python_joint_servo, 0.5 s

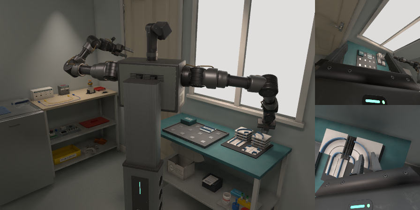R joints 75 82 -122 80 -9 5 -88, 460 -681 941, 56 1 -83, 2 -100 0, 22. L joints 64 75 -16 120 -64 18 -54, 500 344 1432, 64 -68 -36, -55 -73 41, 110. Torso joints 893. Base. Camera -1348 -480 1690, 90 29 -32, 31 -95 0
right.servo_j([1.307, 1.435, -2.125, 1.392, -0.166, 0.081, -1.529])
right.gripper.move(0.022)
left.servo_j([1.113, 1.308, -0.281, 2.094, -1.121, 0.310, -0.937])
left.gripper.move(0.110)
torso.move(0.893)
base.move(0.000, 0.000, 0.000)

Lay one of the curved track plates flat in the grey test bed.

right.servo_j([1.241, 1.390, -2.136, 1.336, -0.092, 0.107, -1.494])
